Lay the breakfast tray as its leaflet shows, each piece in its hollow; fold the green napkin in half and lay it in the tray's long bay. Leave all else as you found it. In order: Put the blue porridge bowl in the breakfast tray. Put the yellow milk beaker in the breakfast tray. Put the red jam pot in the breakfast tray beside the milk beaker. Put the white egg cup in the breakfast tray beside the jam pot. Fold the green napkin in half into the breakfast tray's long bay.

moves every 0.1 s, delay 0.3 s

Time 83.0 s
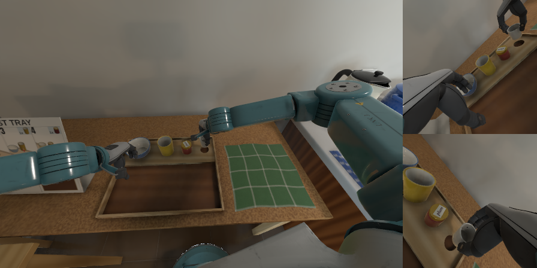C547 R503617349500600500474500596037t515519624i521572625m504570625e580548318 L437605310500600500504500400066t515493624i521413625m504413625e377542247 E482547

R500500500
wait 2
R500503500
R499507500
R499510500
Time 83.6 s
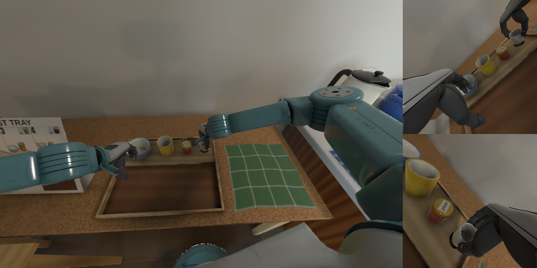C547 R503621349500600499473501596037t515519624i521572625m504570625e580550318 L437605310500600500504500400066t515493624i521413625m504413625e377542247 E482547

R499510500
R500510500
R500509500
hold
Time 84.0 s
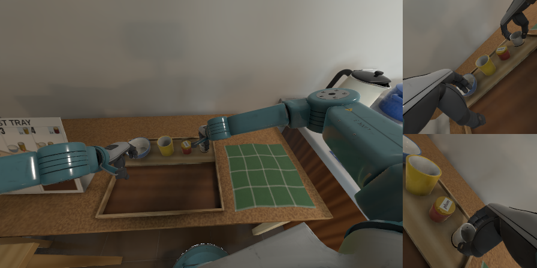C547 R503624349500600499473501596037t515519624i521572625m504570625e579552318 L437605310500600500504500400066t515493624i521413625m504413625e377542247 E482547

hold
Rt503519496
hold
hold
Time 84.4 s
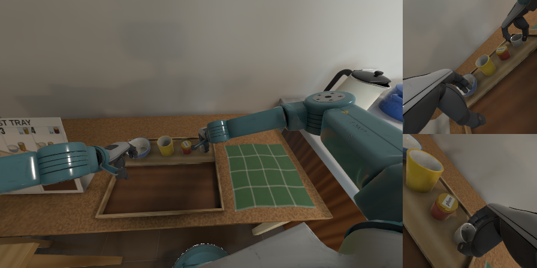C547 R503627349500600500473501596037t514519624i521572625m504570625e578554318 L437605311500600500504500400066t515493624i521413625m504413625e377542247 E482547

R500501500t501510499i500493499m500497500
Rt499500500i500499500m500500501
Rt499499500i500501500m500501500
Rt500499500i500502500m500502500
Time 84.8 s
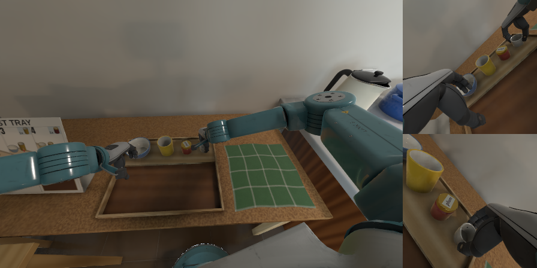C547 R503627349500600500473501596037t515519624i521572625m504570625e579554318 L437605310500600500504500400066t515493624i521413625m504413625e377542247 E482547

Rt500499500i500502500m500503499
Rt500498500i500503500m500503500
Rt500492500i500508500m500510500
Rt501490500i500512500m500513500
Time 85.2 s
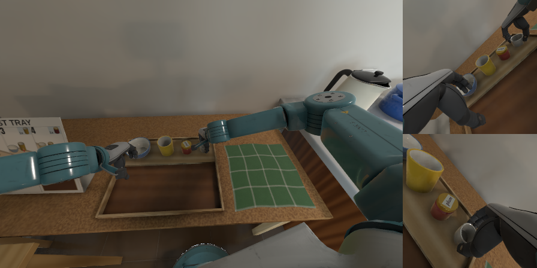C547 R503627349500600499473501596041t514517624i521573626m504571625e579554318 L437605310500600500504500400066t515493624i521413625m504413625e377542247 E482547

Rt501493500
Ri500505500
hold
hold
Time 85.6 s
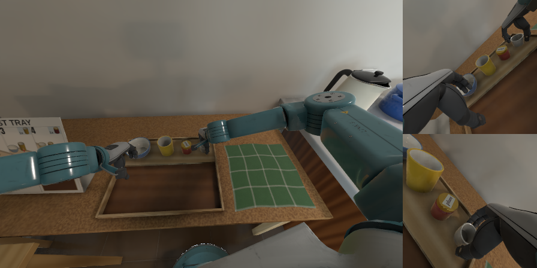C547 R503627349500600499473501596059t515509625i521583626m504583625e579554318 L437605310500600500504500400066t515493624i521413625m504413625e377542247 E482547

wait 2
R500492500
R501482500
R503471502
R506466506
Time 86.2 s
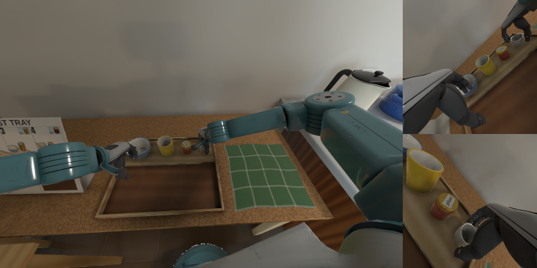C547 R503627349500600499473501596063t515508625i521586626m504586625e578554318 L437605310500600500504500400066t515493624i521413625m504413625e377542247 E482547

R515475515
R525489523
R534501530499499500500e522493492
R537508534
